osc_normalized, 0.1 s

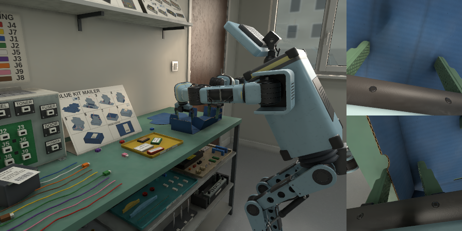R 450 -28 65, 7 0 -100, 100 -1 7, 45. L 631 14 17, 0 -22 -97, -100 0 0, 110. Base. Camera -158 1274 441, 56 -79 -26, -82 -58 0

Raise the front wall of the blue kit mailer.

[0.023, -0.001, -0.015, 0.000, 0.005, 0.003, 0.45, 0.000, 0.000, 0.000, 0.000, 0.000, 0.000, -0.99, 0.000, 0.000, 0.000]
